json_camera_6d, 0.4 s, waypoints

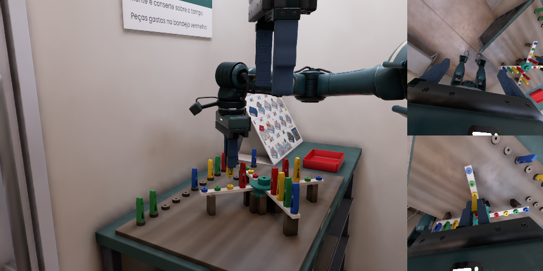R 66 64 788, 0 97 24, -24 -23 94, 11. L 83 -68 393, 1 97 23, 1 -23 97, 110. Base. Camera 387, -1 -97 -23
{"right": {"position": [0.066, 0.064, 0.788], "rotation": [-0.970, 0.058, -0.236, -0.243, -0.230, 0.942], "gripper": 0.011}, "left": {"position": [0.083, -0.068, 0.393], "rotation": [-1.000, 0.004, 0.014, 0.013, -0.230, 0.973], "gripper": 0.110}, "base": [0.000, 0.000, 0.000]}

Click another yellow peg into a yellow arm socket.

{"right": {"position": [0.067, 0.070, 0.789], "rotation": [-0.971, 0.059, -0.230, -0.238, -0.228, 0.944], "gripper": 0.000}, "left": {"position": [0.083, -0.068, 0.393], "rotation": [-1.000, 0.004, 0.014, 0.013, -0.230, 0.973], "gripper": 0.110}, "base": [0.000, 0.000, 0.000]}
